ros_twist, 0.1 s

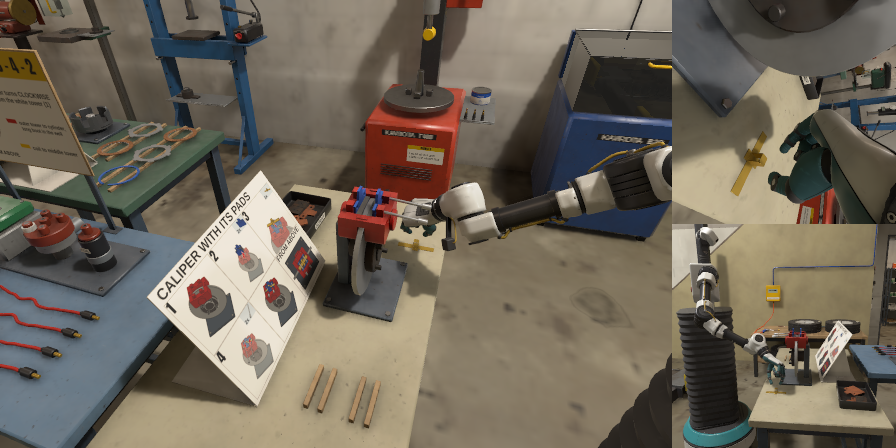R 291 -700 815, -19 -46 -87, 92 -39 0, 16, tips 15 25 124, 15 68 125, 6 43 74, -10 40 66, -22 39 59. Base. Camera 552 126 1490, -4 -80 -60, -100 8 -4

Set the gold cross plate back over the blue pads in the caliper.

twist: {linear: {x: -0.001, y: 0.002, z: -0.084}, angular: {x: 0.00, y: 0.00, z: 0.00}}
gripper: {position: 0.016}
thumb: {thumb_x: 0.000, thumb_y: 0.000, thumb_z: 0.000}
index: {index_x: 0.000, index_y: 0.000, index_z: 0.000}
middle: {middle_x: 0.000, middle_y: 0.000, middle_z: 0.000}
ring: {ring_x: 0.000, ring_y: 0.000, ring_z: 0.000}
little: {little_x: 0.000, little_y: 0.000, little_z: 0.000}
cmd_vel: {linear: {x: 0.000, y: 0.000}, angular: {z: 0.00}}
